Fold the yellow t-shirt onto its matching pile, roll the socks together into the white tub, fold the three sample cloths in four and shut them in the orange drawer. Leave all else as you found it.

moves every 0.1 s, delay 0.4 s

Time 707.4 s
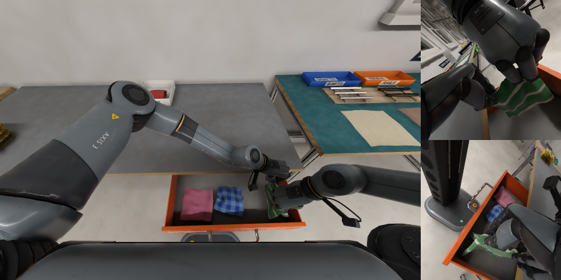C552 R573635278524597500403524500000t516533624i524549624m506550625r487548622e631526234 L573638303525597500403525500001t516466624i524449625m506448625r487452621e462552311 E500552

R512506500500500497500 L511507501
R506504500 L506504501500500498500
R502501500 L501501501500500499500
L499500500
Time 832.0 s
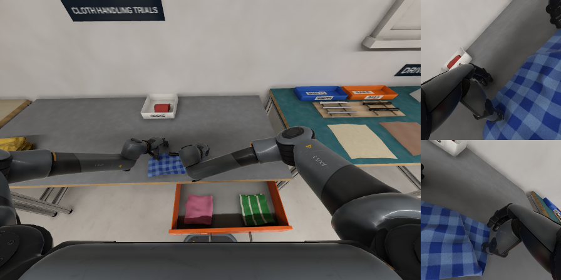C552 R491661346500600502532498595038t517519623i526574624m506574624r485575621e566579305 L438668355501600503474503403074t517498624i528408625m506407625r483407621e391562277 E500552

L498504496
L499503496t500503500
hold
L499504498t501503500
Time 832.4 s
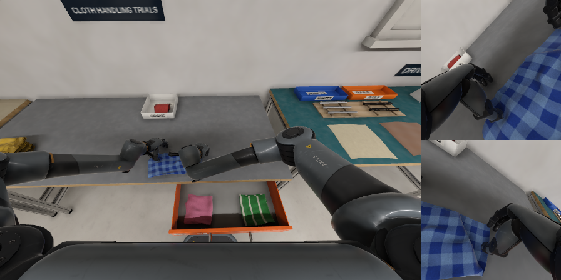C552 R491661346500600502532498595038t517519623i526574624m506574624r485575621e566579305 L437668354501600503474504403072t517496624i528408625m506407625r483407621e391562276 E500552

hold
Lt501503500
hold
hold
hold
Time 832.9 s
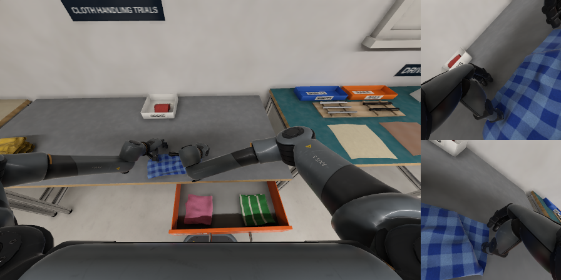C552 R491661346500600502532498595038t517519623i526574624m506574624r485575621e566579305 L437668353501600503474504403074t517498624i528408625m506407625r483407621e390562275 E500552

R500500500 L500498498500499500500t500501500
L500493498
L501488500500499500500
L500488500499499501500t500499500
L500492500
hold
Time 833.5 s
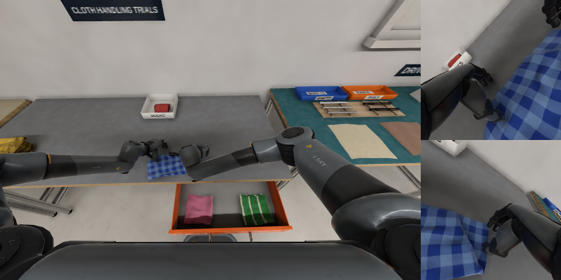C552 R491661345500600502532498595038t517519623i526574624m506574624r485575621e567579305 L437668352501600503475503403076t517500624i528408625m506407625r483407621e390561275 E500552

L500500500t500499500
hold
Lt500498500i500502500m500503500r500504500
L500500499500499500500t500492500i499508500m500508500r501509500
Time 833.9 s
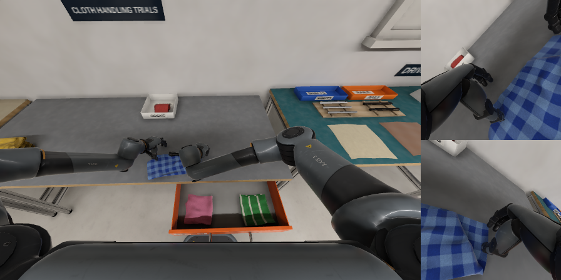C552 R491661346500600502532498595038t517519623i526574624m506574624r485575621e566579305 L437664353500600502476502403076t517500624i528408625m506407625r483407621e389557276 E500552

L500500498500498500500t500488500i499512500m500512500r501513500
L500500497499497500500t500489500i499511500m500512500r501512500
L500500496499496500500t500489500i499511500m500512500r501512500
L500500496499496500500t500490500i499512500m500512500r501512500
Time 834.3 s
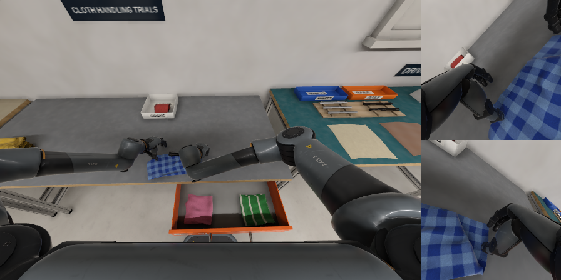C552 R491661346500600502532498595038t517519623i526574624m506574624r485575621e567579305 L437664353500600502476502403073t517498624i528409625m506409625r483410621e390557276 E500552

L500500496499496500500t500491500i499512500m500512500r501511500
L500500496499496500500t500491500i499513500m500512500r501511500
L500501495498495500500t500490500i499506500m500505500r500505500
L501501495498495500500i500503500m500502500r500504500
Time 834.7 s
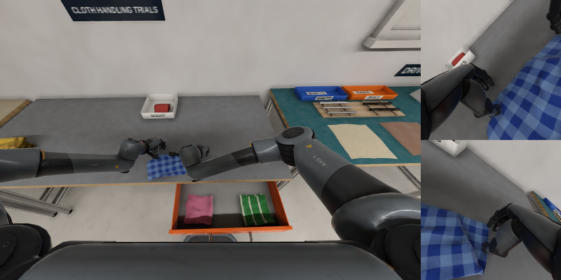C552 R491661345500600502532498595038t517519623i526574624m506574624r485575621e567579305 L437664351500600501481501402044t517484624i526424625m506425625r485425621e390556275 E500552

L501500496499496500500t500497499i500504499m500502499r500502500
L501500496499497500500t500499500i500503500m500503500
L500500496499496501500t500499500i500502500m500501500
L500500497499497500500t500493499i500503499m500501500
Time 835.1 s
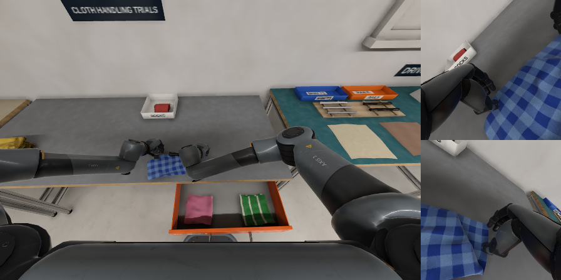C552 R491661345500600502532498595038t517519623i526574624m506574624r485575621e567579305 L437664349500600499488499401020t517473624i525436625m506436625r486437621e389556275 E500552

L500500498499498500500t499497500i500500499
Lt500496499i500502499m500502499
L500500499500499500500t500501501i500498501m500501500
hold
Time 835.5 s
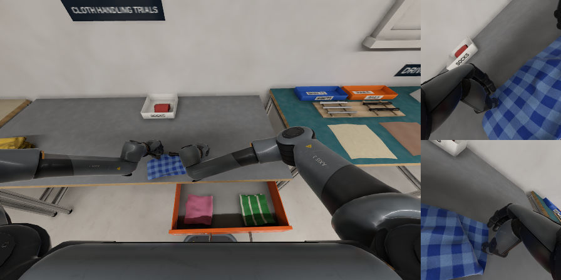C552 R491661345500600502532498595038t517519623i526574624m506574624r485575621e567579305 L437664348500600497493497400015t517470624i525439625m506438625r486438621e389556275 E500552

L500500500
hold
hold
hold
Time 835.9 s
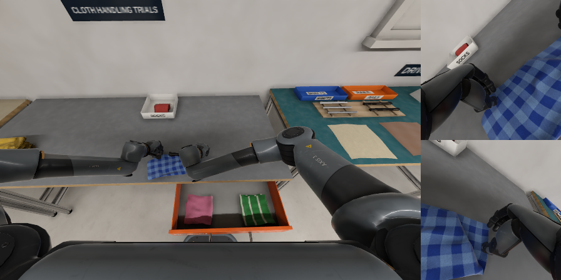C552 R491661345500600502532498595038t517519623i526574624m506574624r485575621e567579305 L437664347500600497495497400011t517467623i525440624m506439624r486438621e389555275 E500552

L500501500
L500503499
L500504499
L500505499501500500500
L500505499e501503501
L500504499e501502501
Le500500500
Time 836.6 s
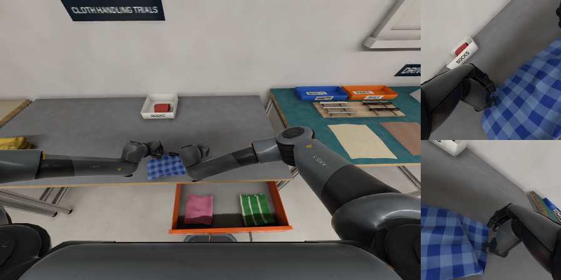C552 R491661346500600502532498595038t517519623i526574624m506574624r485575621e567579305 L437665347500600497495497400012t517468624i525439625m506439624r486438621e389556275 E500552

hold
hold
hold
L500501500
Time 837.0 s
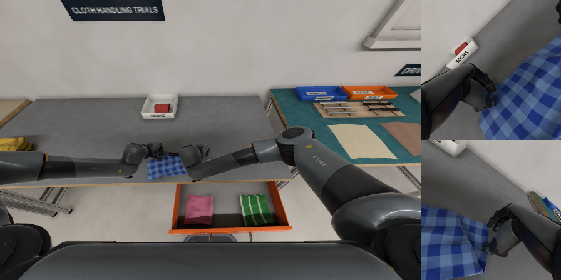C552 R491661346500600502532498595038t517519623i526574624m506574624r485575621e567579305 L437667347500600498495498400012t517468624i525439625m506439624r486438621e390557276 E500552

L500504500
L501506500
L500506500
L500505500
L499507499t500500499
L499506499
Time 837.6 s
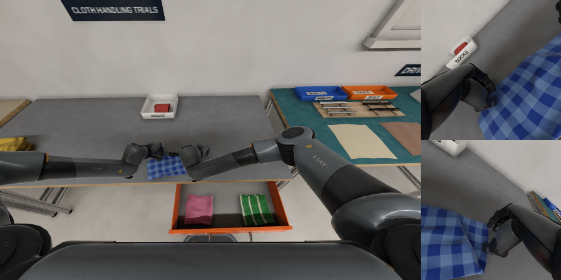C552 R491661345500600502532498595038t517519623i526574624m506574624r485575621e567579305 L437668347500600497495497400012t517468624i525439625m506439624r486438621e390558276 E500552

L499505499
L499504499
Lt500499500
Lm500499500
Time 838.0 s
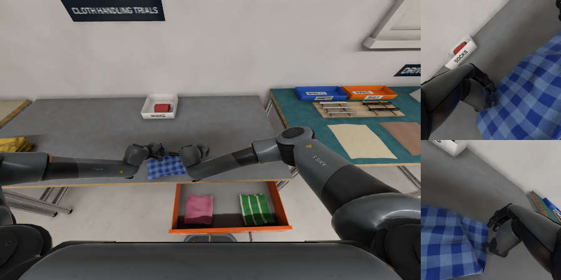C552 R491661346500600502532498595038t517519623i526574624m506574624r485575621e566580306 L437669348500600498495498400012t517468624i525439625m506439624r486438621e390559277 E500552

Li500498500
hold
hold
Lt500500501
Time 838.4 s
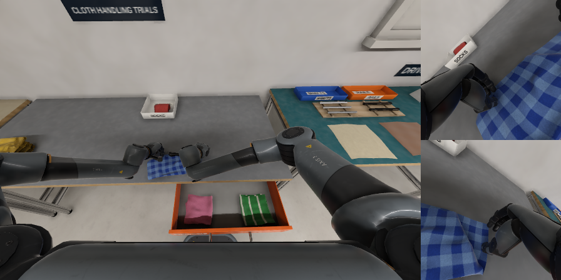C552 R491661346500600502532498595038t517519623i526574624m506574624r485575621e566579305 L437669347500600498495498400011t517468623i525440624m506440624r486438621e390559276 E500552

Lt500498500r500505500
Lt501494499i500502500m500502500
Lt501492497i500505499m500503499r500505500
Lt501494498i500504499
Lt500499500i500501500m500501500
Lt500502501i500498501r500501500
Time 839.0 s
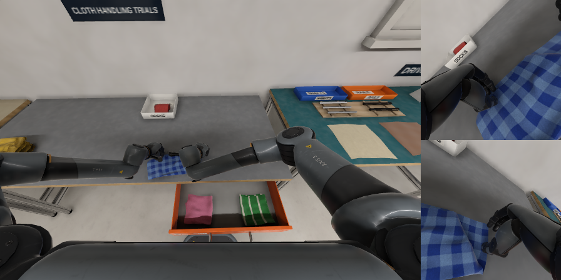C552 R491661346500600502532498595038t517519623i526574624m506574624r485575621e566579305 L437669347500600498495498400011t517466623i525439624m506439624r486441621e390559276 E500552

Lt499503501m500499501
L499503497t499508501i501494501m500495501r500495501
L499504496t499514501i501488501m500489501r499491500
L499504496t500516501i501486501m500487500r499486500
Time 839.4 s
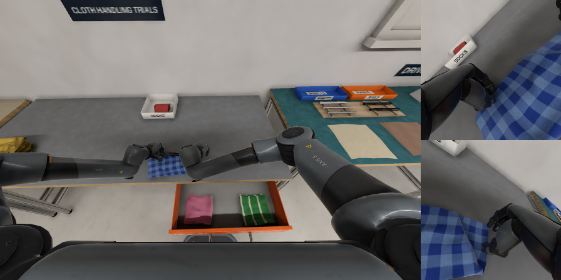C552 R491661346500600502532498595038t517519623i526574624m506574624r485575621e566579305 L437669347500600498495498400002t518461622i524443623m506441624r487444621e390559276 E500552

L499504496t500514501i501487501m500488501r499491499
L499504497t500512501i501489501m500491501r499491500
L499504497t500510501i501491501m500494501
L499504497i501492501
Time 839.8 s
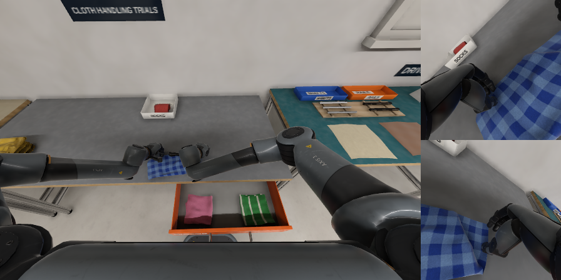C552 R491661346500600502532498595038t517519623i526574624m506574624r485575621e566579305 L437669346500600498495498400016t517469623i525437624m506436624r486438621e390559276 E500552

L499504497r500499500
L499504497
L499504497t500499500i500498500r500503500
L500504497t500492499i500503500m500502500r500504500
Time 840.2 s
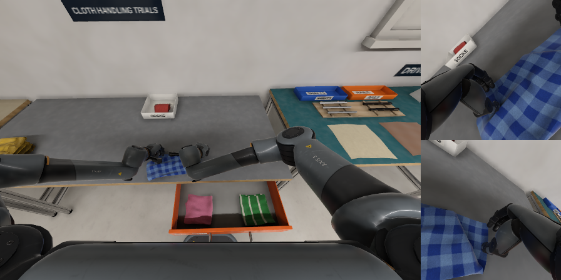C552 R491661346500600502532498595038t517519623i526574624m506574624r485575621e566579305 L437669345500600498495498400036t517480623i526428624m506427624r485428621e389559275 E500552

Lt501487498i500506499m500504499
Lt501486498i499507499m500505499
Lt501491498r500502500
L499503499t500498500i500502500m500502500r500502500
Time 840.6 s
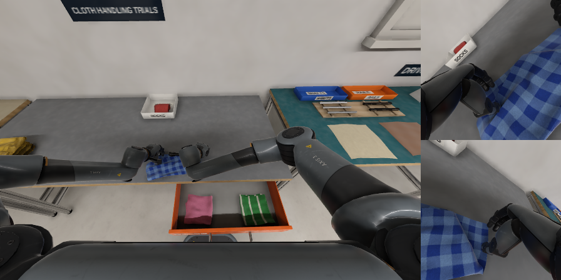C552 R491661346500600502532498595038t517519623i526574624m506574624r485575621e566579305 L437669344500600498495498400039t517481623i526426624m506424625r485429621e389559274 E500552

Lt500503501r500503500
Lt499505502i500499501
Lm500501501r500502500
Lr500502500
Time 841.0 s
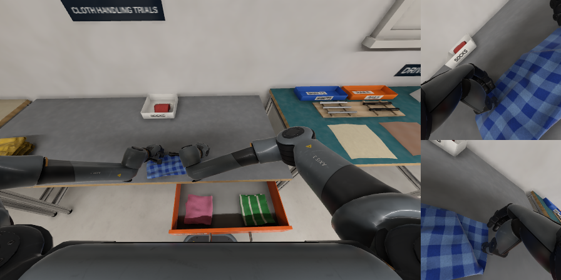C552 R491661346500600502532498595038t517519623i526574624m506574624r485575621e566579305 L437669344500600498495498400019t518467621i525433623m506429623r486432621e389559274 E500552

Lr500502500
Lm500501500
L499503498t500504501i500498501m500499501r500499500
L499503497t500513501i501489501m500490501r499488502
L499504496t500525501i502478501m500481501r498475501
L499504496500500500500t500527500i502476500m500481500
L498504496t500523499i502478499m500480499r499487499
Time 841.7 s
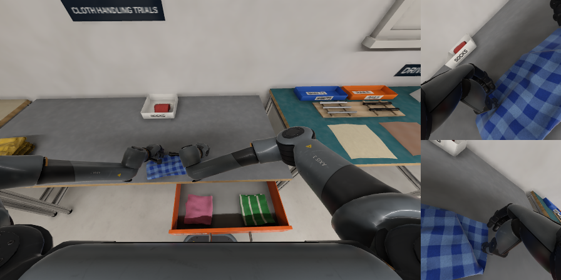C552 R491661346500600502532498595038t517519623i526574624m506574624r485575621e566579305 L437669344500600498495498400022t517470623i525433624m506431624r486436621e389559274 E500552

L498504497t500516498i502484498m500484499r499491499
L499504497t500511498i501493499m500486499
L499503497i500501501m500489500
L499503496i500505501m500493500
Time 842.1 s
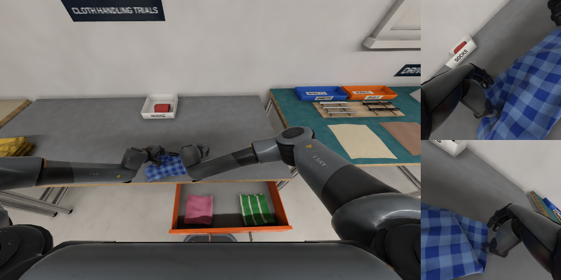C552 R491661346500600502532498595038t517519623i526574624m506574624r485575621e566579305 L437669343500600499495499400064t517494624i527412625m506415625r484413622e389559274 E500552

L499503496t500498501i500503501m500497501r500501500
L499504496t500489502i500504501m500505501r500504500
L499504496t500483502i499507501m500508501
L500505496499500500500t500482502i499509501m500509501
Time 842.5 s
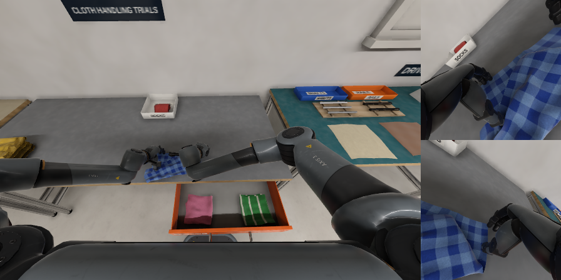C552 R491661346500600502532498595038t517519623i526574624m506574624r485575621e566579305 L437669342500600499495499400089t517507622i528403624m506400623r483406621e388559273 E500552

L499505496
L499505496t501490500i500504500m500504500r500502500
L498505496500500500500t501496500i500501500m500502500
L498505496t501499500r500503500
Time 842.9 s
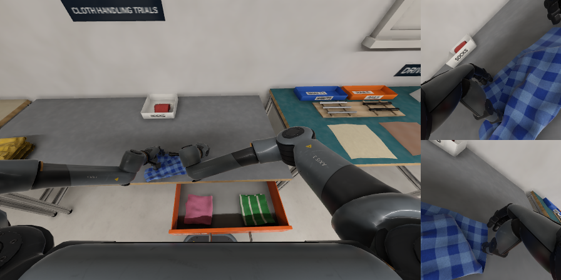C552 R491661346500600502532498595038t517519623i526574624m506574624r485575621e566579305 L437669341500600499495499400077t516499624i528408625m506404624r484410621e388559272 E500552

L499505496i500501499m500502500r500504500
Li500501499
L499504497t501502499
Lt501502499m500502500r500502500
